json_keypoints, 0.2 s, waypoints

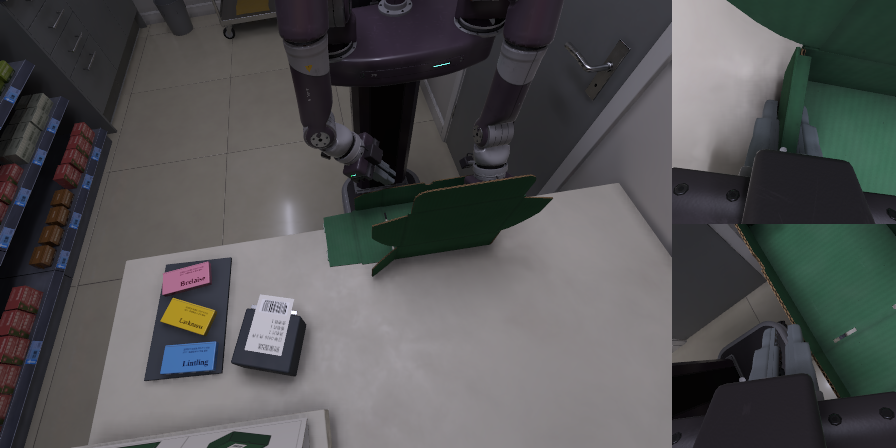R 376 -105 966, 8 64 -77, 92 -35 -20, 9. L 501 111 886, 52 0 -85, 0 -100 0, 13. Base. Camera 852 -238 1605, -50 -1 -87, 13 99 -9
{"right": {"points": [366.3, -181.7, 1058.4, 362.6, -100.2, 969.2, 389.0, -110.3, 963.6]}, "left": {"points": [437.9, 110.6, 988.6, 500.6, 94.4, 886.2, 500.6, 127.5, 886.3]}, "base": [0.0, 0.0, 0.000]}

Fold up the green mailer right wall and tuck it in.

{"right": {"points": [352.7, -190.1, 1065.6, 353.7, -115.5, 970.7, 372.6, -131.2, 962.2]}, "left": {"points": [433.4, 111.6, 976.3, 499.8, 100.3, 876.3, 499.8, 124.2, 876.4]}, "base": [0.2, 0.1, 0.000]}
